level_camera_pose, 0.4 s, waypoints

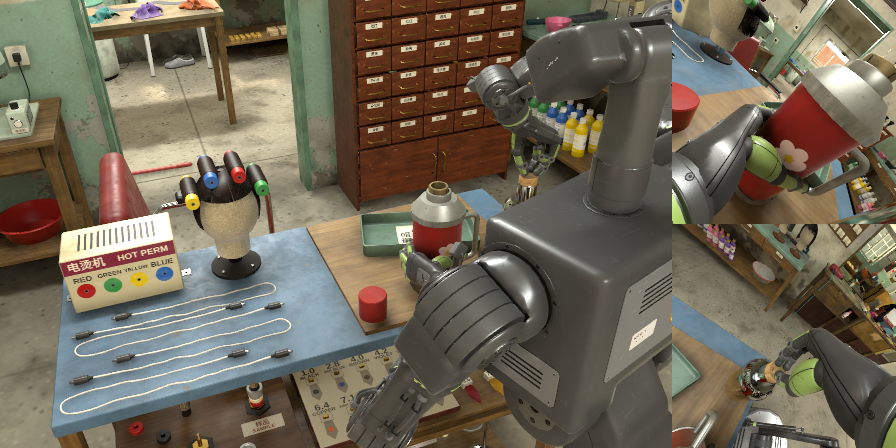R 364 583 1120, 0 100 0, 94 0 34, 5, tips 16 39 123, 23 58 124, 6 59 124, -10 41 60, -21 40 54. L 180 761 1101, 43 21 88, 90 2 -44, 96, tips 19 12 123, 22 -110 123, 4 -102 126, -13 -103 122, -28 -104 102. Base. Camera 859, -3 53 85, 100 5 0
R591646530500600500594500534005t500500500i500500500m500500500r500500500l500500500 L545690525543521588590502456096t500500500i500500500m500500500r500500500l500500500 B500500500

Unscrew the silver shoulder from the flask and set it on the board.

R586635530500600499594500535080t499461502i501537501m501535500r500499506l500499505 L545691526543521588590500456088t501447501i498533507m498517501r501509502
